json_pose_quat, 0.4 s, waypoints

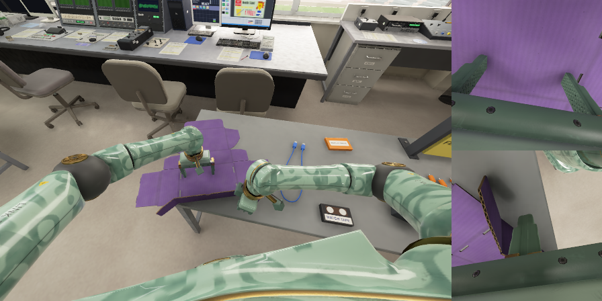R 309 -108 50, 6 21 -98, -87 48 5, 0. L 484 31 15, -7 1 -100, 8 100 0, 109. Base. Head -11 53. Camera 123 -14 626, 59 -12 -79, -20 -98 0
{"right": {"position": [0.309, -0.108, 0.050], "rotation": [0.078, -0.503, 0.858, 0.075], "gripper": 0.000}, "left": {"position": [0.484, 0.031, 0.015], "rotation": [0.035, -0.040, -0.999, -0.002], "gripper": 0.109}, "base": [0.000, 0.000, 0.000], "head": [-0.200, 0.920]}

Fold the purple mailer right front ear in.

{"right": {"position": [0.310, -0.166, 0.022], "rotation": [0.053, -0.370, 0.926, 0.057]}, "left": {"position": [0.480, 0.033, 0.003], "rotation": [0.042, -0.042, -0.998, -0.007], "gripper": 0.110}}
